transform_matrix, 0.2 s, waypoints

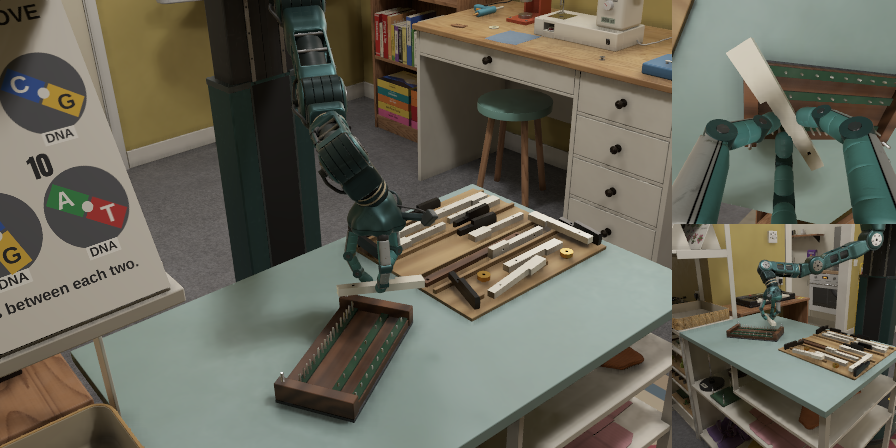R 601 -250 113, 9 -11 -99, 8 -99 12, 17, tips 0 -13 152, 19 11 152, -13 7 151. Base. Camera 1479 -984 836, -71 53 -47, 62 78 -6
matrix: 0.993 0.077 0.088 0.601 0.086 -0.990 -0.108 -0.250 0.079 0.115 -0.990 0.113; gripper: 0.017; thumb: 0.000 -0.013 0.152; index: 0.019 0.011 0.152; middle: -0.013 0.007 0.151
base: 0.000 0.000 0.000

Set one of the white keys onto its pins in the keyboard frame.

matrix: 0.972 -0.232 0.033 0.593 -0.229 -0.971 -0.071 -0.264 0.049 0.061 -0.997 0.114; gripper: 0.002; thumb: 0.000 -0.009 0.150; index: 0.012 0.005 0.149; middle: -0.010 0.008 0.150
